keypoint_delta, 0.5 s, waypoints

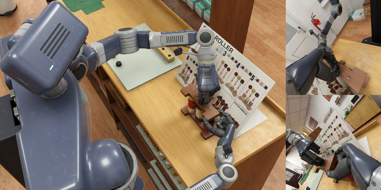R 169 976 660, -52 0 86, 86 0 52, 33, tips 15 13 124, 15 77 125, 6 45 63, -10 43 56, -22 42 51. L 137 952 736, 0 100 0, 0 0 100, 23, tips 19 -27 124, 25 -65 125, 5 -64 125, -10 -43 56, -22 -42 51. Base. Camera 1972, -8 78 62, 100 10 0

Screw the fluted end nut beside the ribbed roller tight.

R500500499513501510486501493t501531493i504471492m500500500r500500500l501499501 L500501501500499509500499491t497505500i500496500m501495500r500501504l500501503 B500500500
